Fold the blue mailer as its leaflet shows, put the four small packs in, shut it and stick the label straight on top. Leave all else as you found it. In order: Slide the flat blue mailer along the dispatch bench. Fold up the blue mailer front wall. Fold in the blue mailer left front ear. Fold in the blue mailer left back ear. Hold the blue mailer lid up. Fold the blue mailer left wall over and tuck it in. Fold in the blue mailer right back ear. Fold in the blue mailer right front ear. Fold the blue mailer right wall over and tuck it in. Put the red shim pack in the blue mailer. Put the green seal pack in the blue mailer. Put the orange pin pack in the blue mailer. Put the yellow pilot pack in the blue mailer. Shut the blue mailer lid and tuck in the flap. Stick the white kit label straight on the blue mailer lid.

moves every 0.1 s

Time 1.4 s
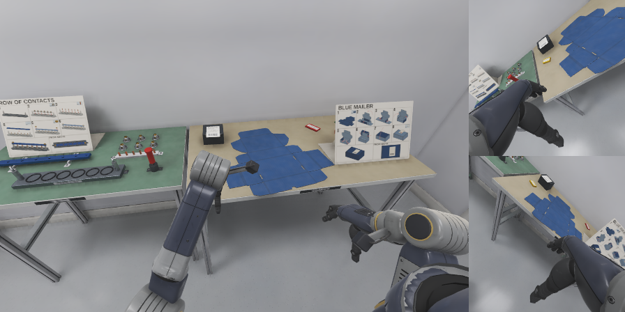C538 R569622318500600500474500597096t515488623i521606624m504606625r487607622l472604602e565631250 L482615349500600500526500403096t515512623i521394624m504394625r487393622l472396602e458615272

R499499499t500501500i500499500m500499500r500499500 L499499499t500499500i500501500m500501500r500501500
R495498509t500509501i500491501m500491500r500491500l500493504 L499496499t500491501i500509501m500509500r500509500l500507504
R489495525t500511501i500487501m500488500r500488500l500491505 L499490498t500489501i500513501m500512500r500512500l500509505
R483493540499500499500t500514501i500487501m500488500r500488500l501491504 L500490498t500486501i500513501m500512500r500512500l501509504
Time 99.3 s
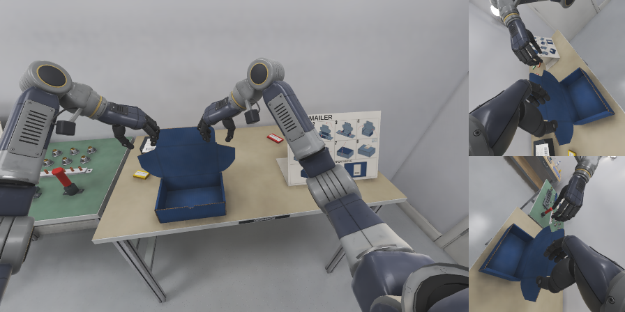C538 R484579373496597525400496503045t515517625i521577625m504577625r488577622l473579609e553580322 L430578365496597525405504470045t515483624i521423625m504423625r488423622l472420609e401571285

R500479498e499479500 L500480498e501479501
R500477499e499477501 L500478498e502477501
R501478499e499477500 L500477499e502477501
R501477499e499478500 L501477499e502476502
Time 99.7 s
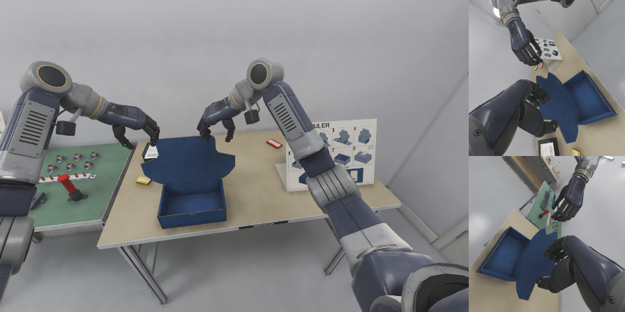C538 R484579373496597525400496503045t515517625i521577625m504577625r488577622l473579609e554579322 L429579365496597525405504470045t515483624i521423625m504423625r488423622l472420609e401570285

R501478499e498478500 L501478498e501477501
R500479498e499479500 L500479498e501478501
R500483498e500481500 L500483498e501481500
R500487499e500485499 L500487499e501485500
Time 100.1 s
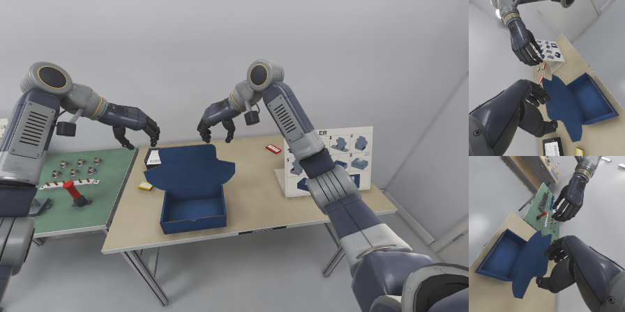C538 R484579373496597525400496503045t515517625i521577625m504577625r488577622l473579609e554580322 L429579365496597525405504470045t515483624i521423625m504423625r488423622l472420609e401571284

R500492499 L501492499e502491501
Le501496501
hold
hold
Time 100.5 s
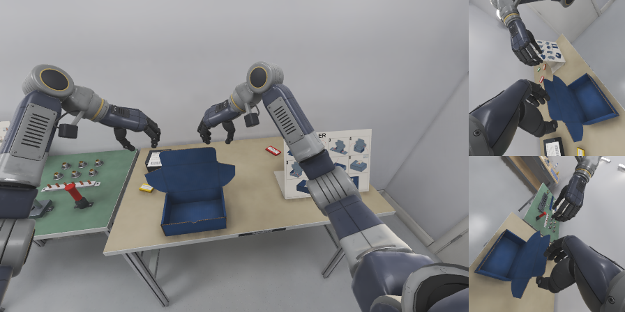C538 R484580373497597525400496503045t515517625i521577625m504577625r488577622l473579609e554581322 L430580365496597525405504470045t515483624i521423625m504423625r488423622l472420609e401572284

L500499498
hold
hold
B504497497
B509494494
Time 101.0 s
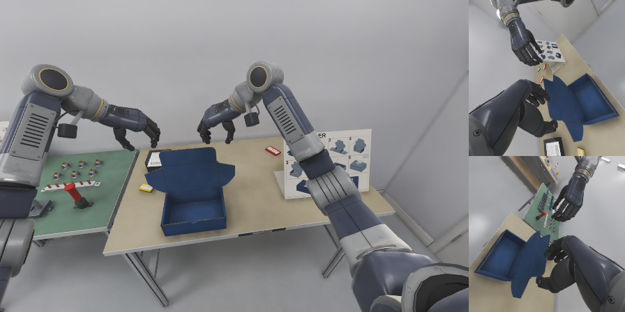C538 R484580373497597526400496503045t515517625i521577625m504577625r488577622l473579609e554581323 L430580366496597525405504470045t515483624i521423625m504423625r488423622l472420609e401573285

R502500501 B515490490
B520486486
B525481483
L503499501500500501500 B529478480
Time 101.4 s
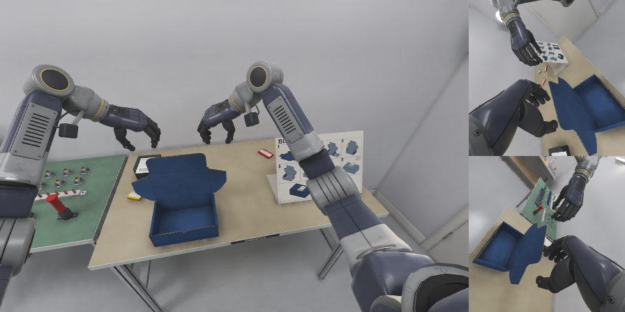C538 R485580374497597525400496503045t515517625i521577625m504577625r488577622l473579609e554581323 L430580366497597525405505470045t515483624i521423625m504423625r488423622l472420609e402572285

B533475477
B537473474
B541470472
B544467470
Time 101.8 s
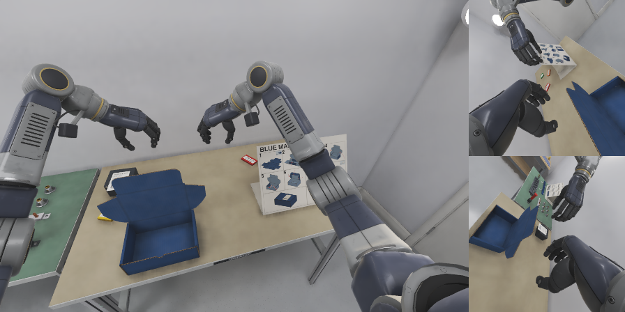C538 R484580373497597526400496503045t515517625i521577625m504577625r488577622l473579609e556581325 L429580366496597526405504470045t515483624i521423625m504423625r488423622l472420609e403572289

B546465468
B548464466
B549463466
B550463466
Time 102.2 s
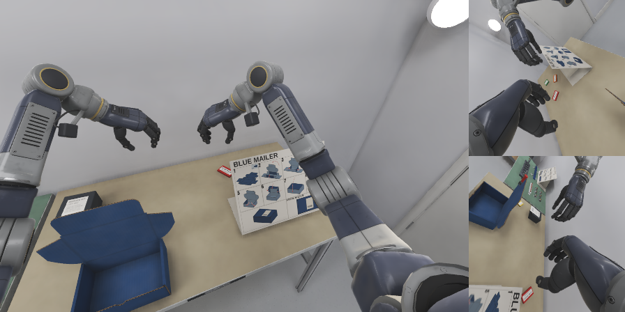C538 R484580373497597525400496503045t515517625i521577625m504577625r488577622l473579609e554581322 L430580365496597525405504470045t515483624i521423625m504423625r488423622l472420609e401572284

B550463465
B549463465
B548463466
B547465468
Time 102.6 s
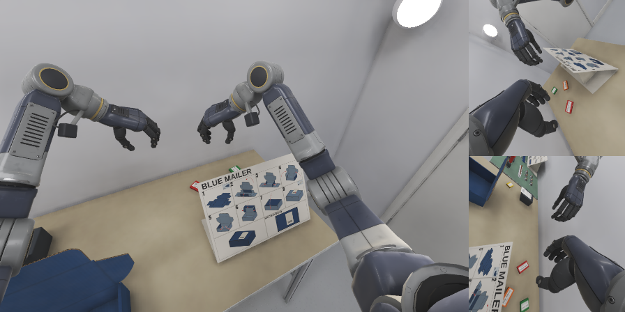C538 R485580373497597525400496503045t515517625i521577625m504577625r488577622l473579609e554581321 L430580365496597525405504470045t515483624i521423625m504423625r488423622l472420609e401572284

B544467469
B541469471
B538472473
B535475476
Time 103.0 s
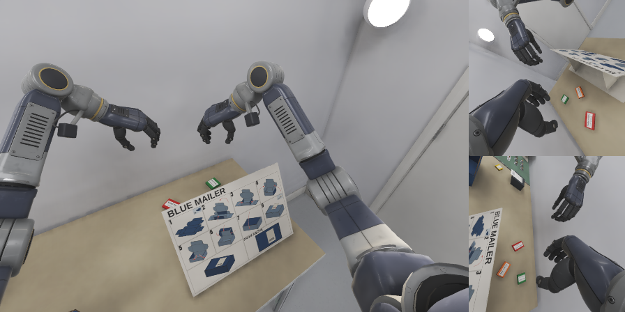C539 R484580372496597525400495503045t515517625i521577625m504577625r488577622l473579609e555581323 L429580365496597525405504470045t515483624i521423625m504423625r488423622l472420609e402572287

B531478479
B526481483
B521484486
B516488489
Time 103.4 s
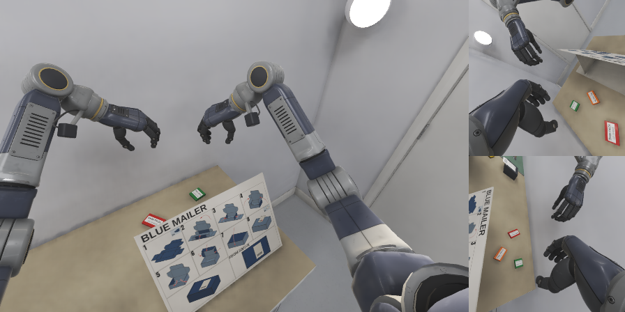C539 R484580372496597525400495503045t515517625i521577625m504577625r488577622l473579609e554581321 L429580365496597525405504469045t515483624i521423625m504423625r488423622l472420609e401572283

B510493492
B505497496
hold
hold
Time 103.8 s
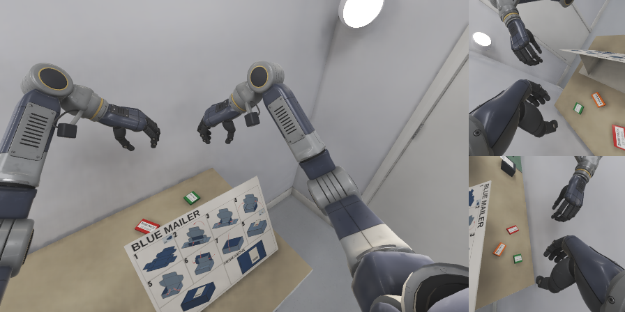C539 R484580372496597525400495503045t515517625i521577625m504577625r488577622l473579609e553581321 L429580365496597525405504470045t515483624i521423625m504423625r488423622l472420609e400572283

hold
hold
hold
hold
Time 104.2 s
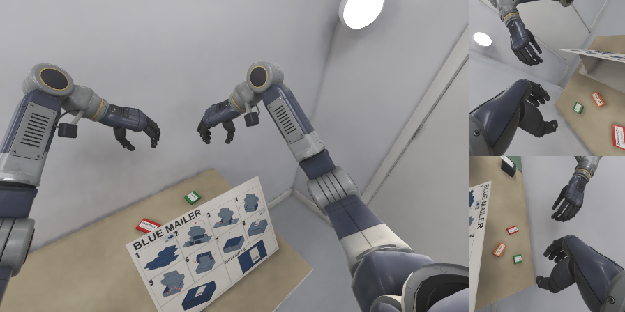C538 R484580373497597525400496503045t515517625i521577625m504577625r488577622l473579609e554581322 L429580366496597525405504470045t515483624i521423625m504423625r488423622l472420609e401572284

hold
hold
hold
L496518497499495499500t500501500i500498500m500498500r500499500l500499500
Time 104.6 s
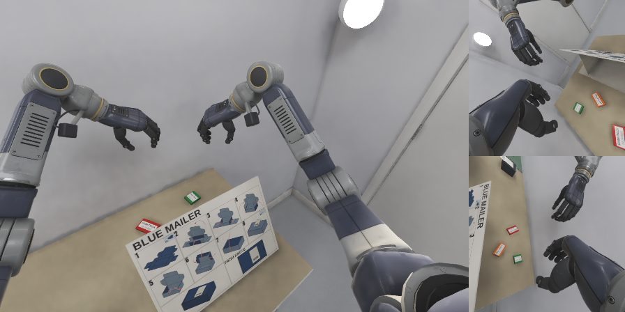C538 R484580373496597525400496503045t515517625i521577625m504577625r488577622l473579609e554581322 L429580365496597525405504470045t515483624i521423625m504423625r488423622l472420609e401572284

L492538496497489498500t500510500i500490500m500490500r500490500l500490500
L489551496496485497500t500518500i500482500m500482500r500483500l500483497
L486556495496482497500t500522500i500479500m500479500r500479500l500481494
L486559494496481497500t500517499i500486500m500483500r500484500
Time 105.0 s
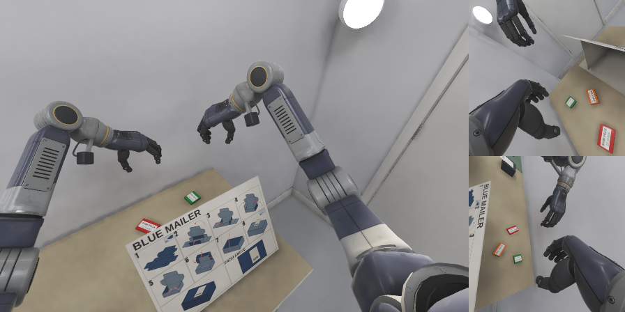C538 R484580373496597525400496503045t515517625i521577625m504577625r488577622l473579609e554581322 L426597364495598520412505453070t515495625i521410626m504410625r488410622l472408608e399588277

L487559494496481497500r500490500l500493497e500534478
L487559494495482497500i500497500e502530478
L486559494495482497500e506528480
L486560494495481497500t500501500e508527481
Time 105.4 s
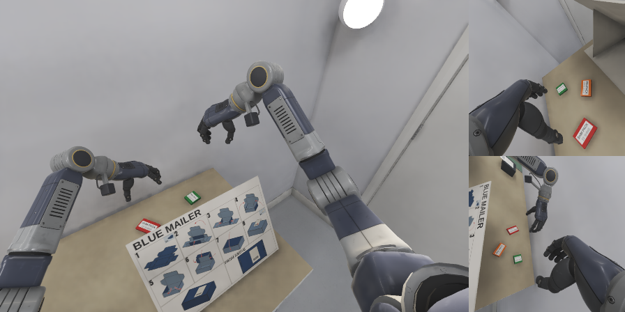C538 R484580373496597525400496503045t515517625i521577625m504577625r488577622l473579609e554581322 L419624362495599511429504429095t515508624i521398626m504398625r488397622l472398603e400603267

L486560495496481498500
L487558495496482498500
L487555494496483497500
L489547495497485498500
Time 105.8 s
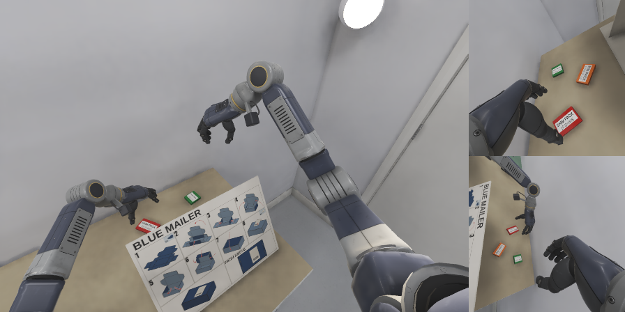C538 R484580373496597525400496503045t515517625i521577625m504577625r488577622l473579609e554581322 L412654359499600502455501411096t515509624i521398625m504398625r488397622l472398604e405613260

L492537496498489499500
L496520497499494499500
hold
L500499499
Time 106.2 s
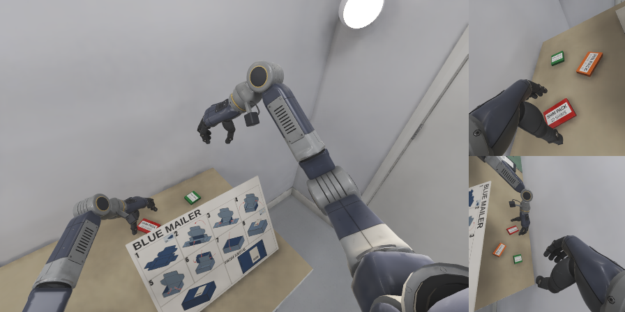C538 R484580373496597525400496503045t515517625i521577625m504577625r488577622l473579609e554581322 L410664358500600499465499406096t515509624i521398625m504398625r488397622l472398604e407615258

L500499499500500501500
hold
hold
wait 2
L501498499
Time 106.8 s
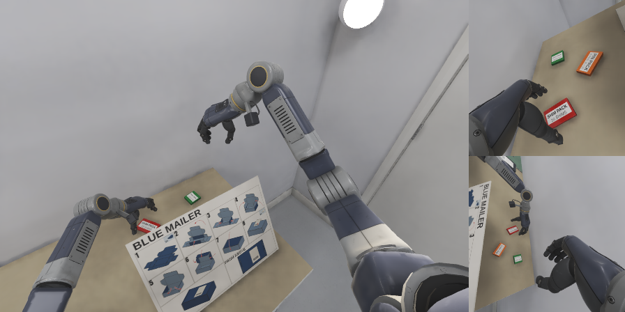C538 R484580373496597525400496503045t515517625i521577625m504577625r488577622l473579609e554581322 L410664358499600499465499406096t515509624i521398625m504398625r488397622l472398604e407615258

L501498500
hold
hold
hold
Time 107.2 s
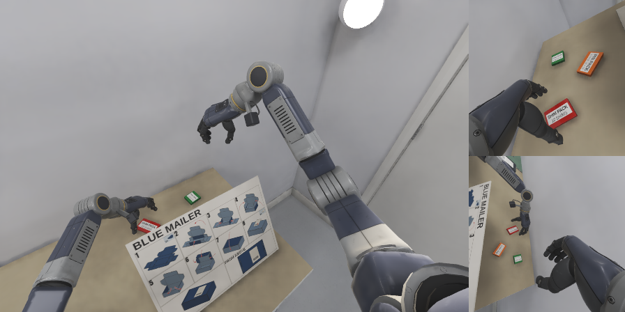C538 R484580373496597525400496503045t515517625i521577625m504577625r488577622l473579609e554581322 L410664359499600499465499406096t515509624i521398625m504398625r488397622l472398604e407615259

L501507498t500490501i500506500m500508500r500507500l500506503
L501515497t500486501i500510500m500512500r500511500l500509504
L501518498i500510499m500512500r500511500l500509504
L501517498t500491500i500509500m500512500r500511500l500508503
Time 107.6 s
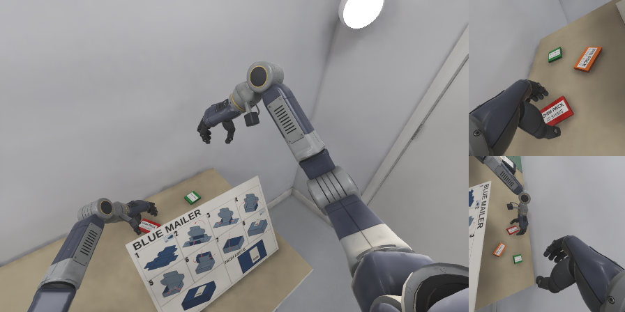C538 R484580373496597525400496503045t515517625i521577625m504577625r488577622l473579609e554581322 L410670359500600499465499406072t515496625i521409625m504409625r488408622l472407608e409616259

L500515498t500491500i500511500m500512500r500511500l500511502
L500513498t500490499i500512500m500512500r500511500l500516501
L501509499t500491500i500510500m500512500r500511500
L501505499t500491500i500510500m500505500r500510500l500504500
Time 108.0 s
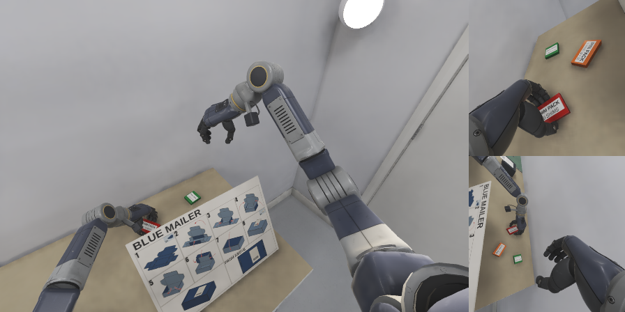C538 R484580373496597525400496503045t515517625i521577625m504577625r488577622l473579609e554581322 L410675359499600500465499406049t515486625i521422626m504423626r488422622l472423609e410616259

Lt500502500i500505500m500505500r500505500l500503500
Lt500501500i500501500m500501500r500505499l500504500
Lt501488498i500505499m500504499r500502499
Lt502474495i500511498m500506498r500504499
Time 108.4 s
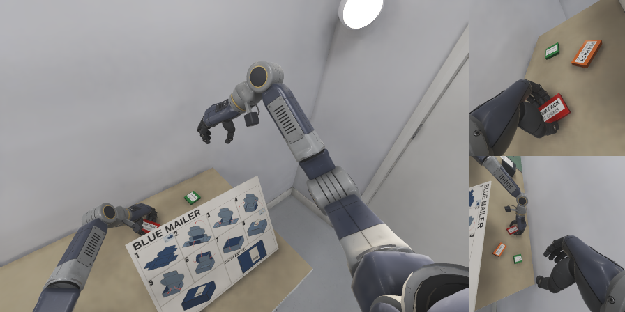C538 R484580373496597525400496503045t515517625i521577625m504577625r488577622l473579609e554581322 L410675359500600500465500406046t516485625i521424625m504424625r488426622l472427609e410616259

Lt502465491i499516496m500508497r500504499
Lt501468492m500509498
Lt501468491i499519496m500512497l500503500
Lt501469492
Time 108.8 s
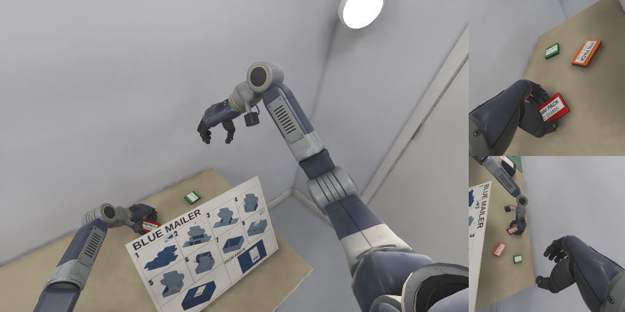C538 R484580373496597525400496503045t515517625i521577625m504577625r488577622l473579609e553581322 L410675359500600500465500406044t516483624i520424625m504425625r487426621l472428609e410616259

L500498498t500471493i500518497m501511498
L500480498t500473493i500516497e493495500
L500458499501500500500t500475494i500515497m501509498e489494498
L495445495t499477495i500513498r500503500e487493497
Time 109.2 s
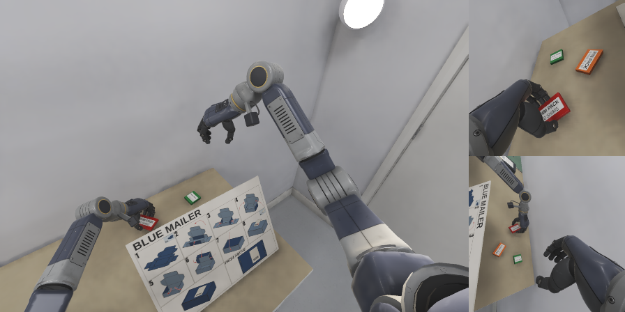C538 R484580373496597525400496503045t515517625i521577625m504577625r488577622l473579609e554581322 L410664358500600501465500406044t516484624i521424625m504425626r487427621l472430609e408616257

L490442490501501500500t499480496i500512498m500508498r500502500e485491498
L484441487500503500500t499481496i500511498
L481442485499504500500t499482497i500510498
L479444483499504500500t499483497m500507498
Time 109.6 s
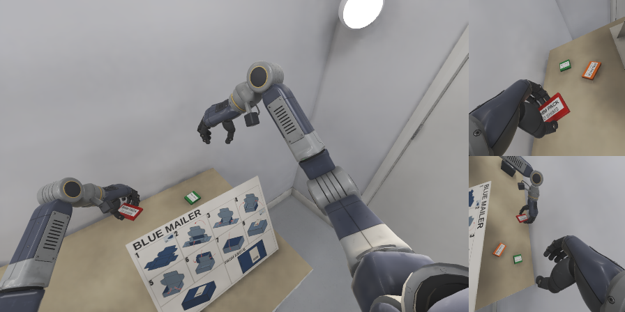C538 R484580373496597525400496503045t515517625i521577625m504577625r488577622l473579609e554581322 L403639353499600501461501408045t515485624i521425625m504425626r487427621l472430609e401611256

L477445481499504500500t500481497m500508498
L475446480499504499500t501479496i499511498
L474447479500504499500t501478496e478475501
L473449477500505500500
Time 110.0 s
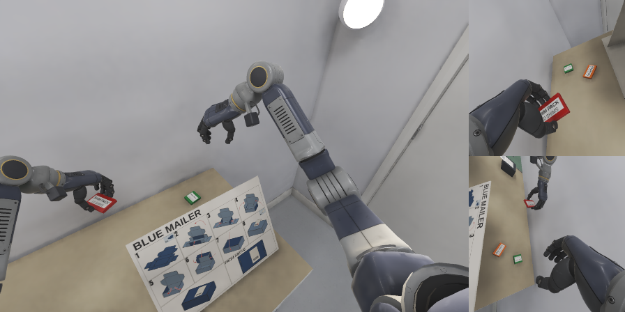C538 R484580373496597525400496503045t515517625i521577625m504577625r488577622l473579609e554581322 L393619345500600501456501410045t514485624i521425625m504425626r487427621l472430609e392603256

L471451475499505500500t501477495
L468454474499505500500i500512498
L465457473499505500500
L464460471500506500500
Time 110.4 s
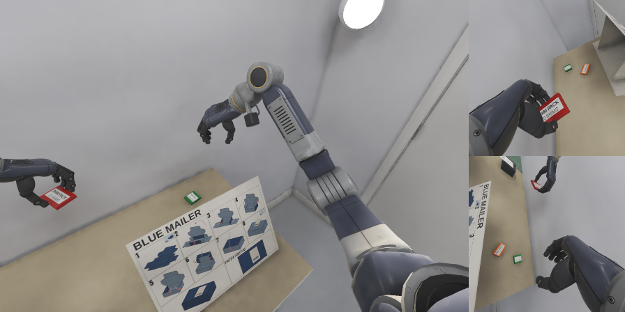C538 R484580373496597525400496503045t515517625i521577625m504577625r488577622l473579609e554581322 L379599334499600500450500414045t514484624i521425625m504425626r487427621l472430609e383592255

L465463471500506500500
L469467474500505500500
L476473479499504500500
L487484488
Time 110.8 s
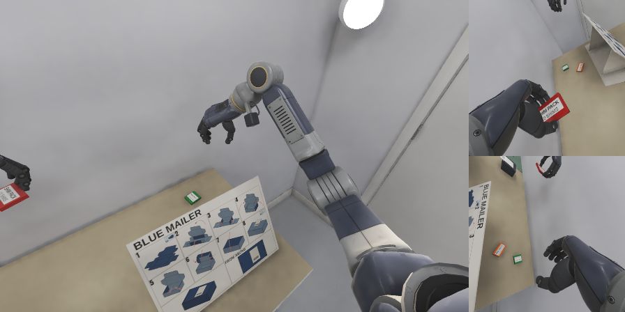C538 R485580373497597525400496503045t515517625i521577625m504577625r488577622l473579609e554581322 L364584323500600500443500418045t514484624i521425625m504425626r487427621l472430609e378580252

L497494496500501500500
hold
hold
Lt501478496m501509497
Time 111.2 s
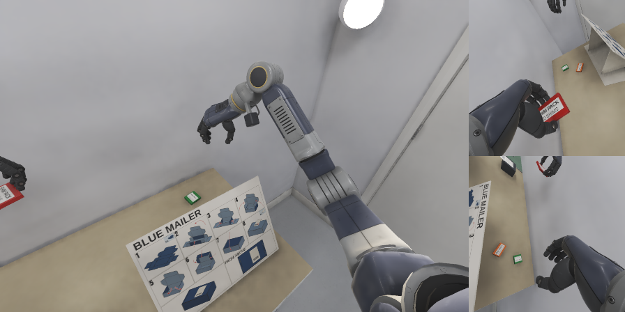C538 R484580373497597525400496503045t515517625i521577625m504577625r488577622l473579609e554581322 L364583323500600500442500418045t514484624i521425625m504425626r487427621l472430609e377579252

hold
L502500498
hold
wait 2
B499501503
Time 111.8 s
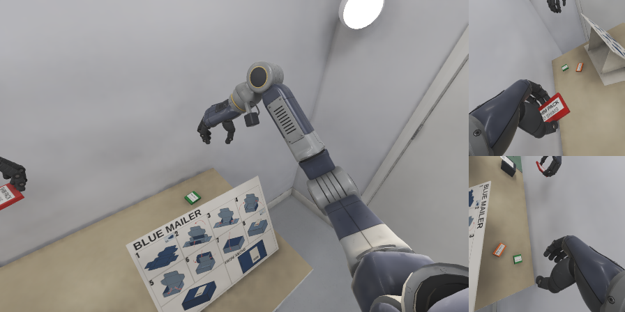C538 R484580373497597525400496503045t515517625i521577625m504577625r488577622l473579609e554581322 L364584322500600500442500418045t515484624i521425625m504425626r487427621l472430609e377579252

B496503513
B491507526
B485510539
B481513551
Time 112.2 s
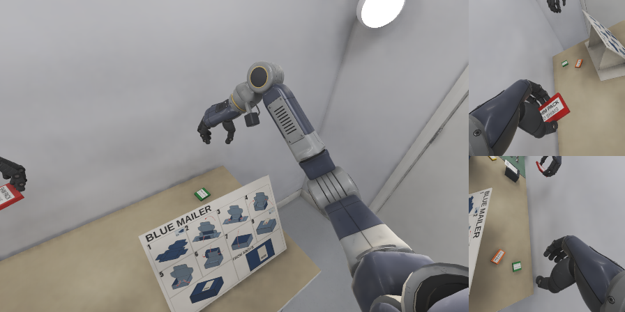C539 R484581372496597525400495503045t515517625i521577625m504577625r488577622l473579609e551581320 L363583322500600500442499418045t515484624i521425625m504425626r487427621l472430609e375579247

B478515561
B475517568
B473517571
B473517573
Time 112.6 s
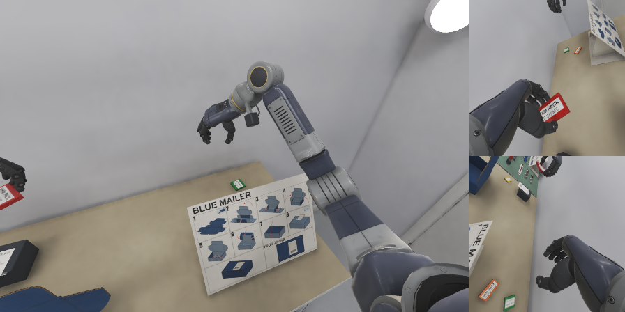C538 R485580373497597525400496503045t515517625i521577625m504577625r488577622l473579609e555581322 L364584322500600500442500418045t515484624i521425625m504425626r487427621l472430609e378579252

B474517572
B476517568
B478515561
B481513552
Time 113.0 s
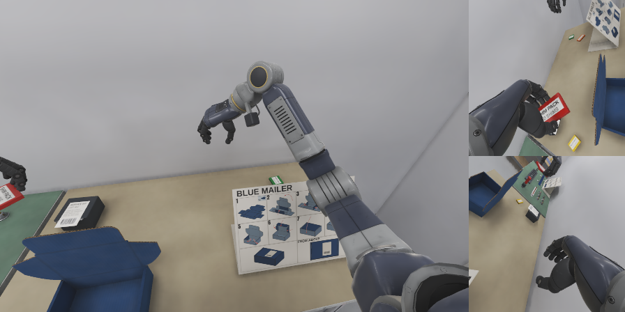C538 R485580373497597525400496503045t515517625i521577625m504577625r488577622l473579609e555581323 L364584323500600500442500418045t515484624i521425625m504425626r487427621l472430609e378579253

B485510541
B490507528
B495503514
hold
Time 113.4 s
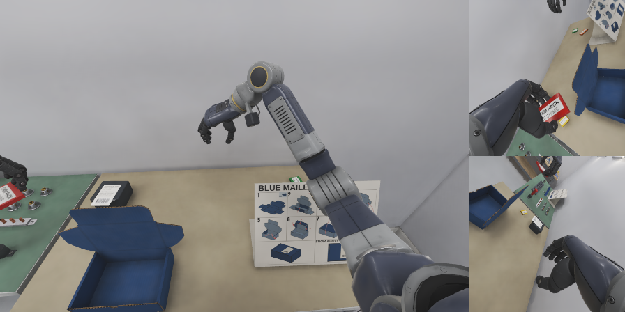C538 R485580374497597526400496503045t515517625i521577625m504577625r488577622l473579609e555581323 L364584323500600500442501418045t515484624i521425625m504425626r487427621l472430609e378579253

hold
hold
hold
hold
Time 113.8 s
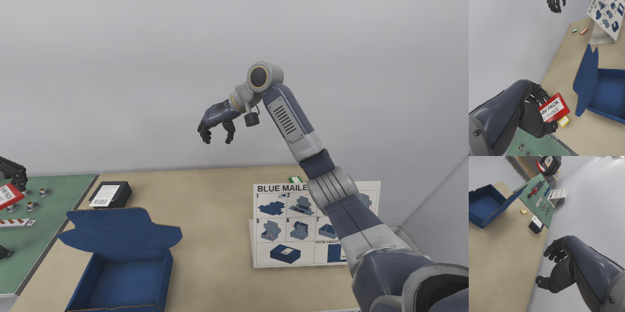C538 R484580373496597525400496503045t515517625i521577625m504577625r488577622l473579609e554581321 L364584322500600500442500418045t515484624i521425625m504425626r487427621l472430609e377579251

hold
hold
hold
L502502499500501500500
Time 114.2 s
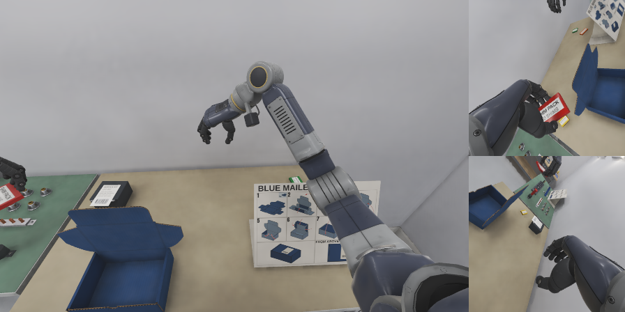C538 R485580373497597525400496503045t515517625i521577625m504577625r488577622l473579609e554581322 L364584323500600500442500418045t515484624i521425625m504425626r487427621l472430609e377579252

L502518490500505500500e498509487
L503536480500510500500e496517474
L502548473500513500500e499524471
L501554470500515500500e504528474
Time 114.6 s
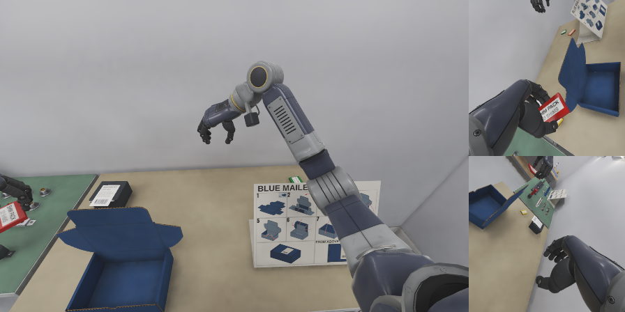C538 R484580373497597525400496503045t515517625i521577625m504577625r488577622l473579609e554581322 L364597315500600500432500427045t515484624i521425625m504425626r487427621l472430609e376586243

L503556471500516500500e505524474
L507556474500515500500e508524476
L516555478500513500500e514529481
L527553482500512500500e519533485
